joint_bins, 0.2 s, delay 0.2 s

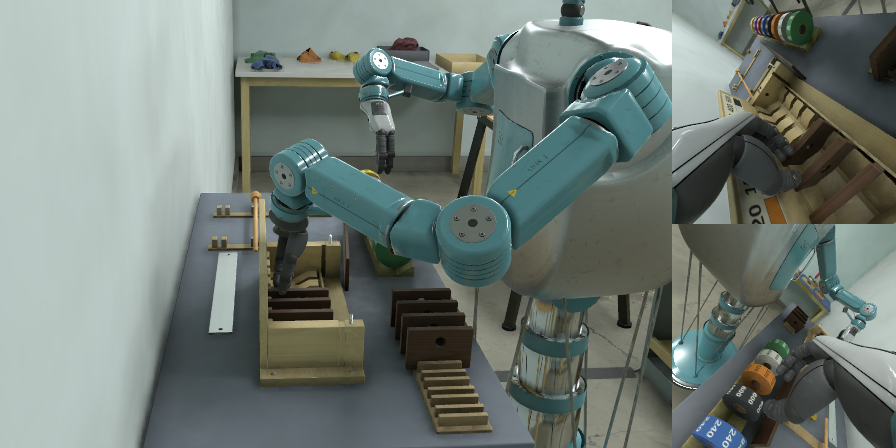R joints -8 65 18 120 105 -91 -65, 293 -343 174, 0 0 -100, -2 100 0, 40, tips 15 19 124, 24 74 125, 6 74 125. L joints 55 27 -50 87 66 -79 -50, 514 122 101, 18 20 -96, -3 98 19, 23, tips 15 -27 124, 23 -64 125, 7 -67 125. Torso joints 383. Base. Camera 530 1236 601, -8 -94 -34, -100 8 3

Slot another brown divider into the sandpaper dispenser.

129 128 127 128 128 128 128 107 128 128 128 128 128 128 128 128 128 130 128 129 129 129 126 129 76 128 128 128 128 129 128 128 128 128 128 128 128 128
